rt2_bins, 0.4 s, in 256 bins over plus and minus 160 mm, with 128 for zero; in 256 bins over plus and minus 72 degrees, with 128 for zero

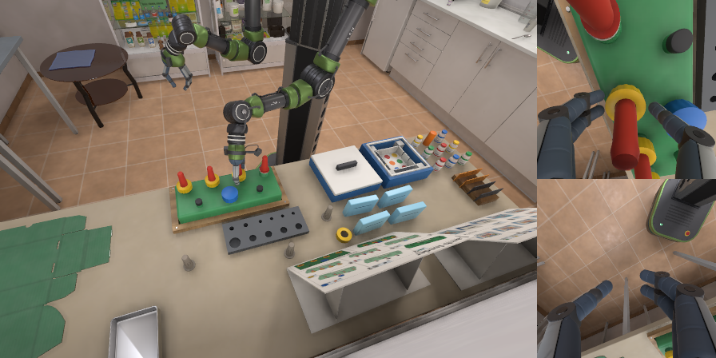R 396 -391 212, 0 0 -100, -37 93 0, 37, tips 0 -28 146, 12 27 147, -12 26 147. L 598 47 93, 0 0 -100, 88 47 0, 60, tips 0 39 146, 12 -38 147, -12 -38 147. Base. Camera 1076 426 814, -56 -29 -78, -51 86 4

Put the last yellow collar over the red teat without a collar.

0 128 128 128 128 128 128 179 128 128 128 128 128 128 128 128 128 128 132 183 128 128 133 128 128 129 128 128 127 128 128 127 128 128 128 128
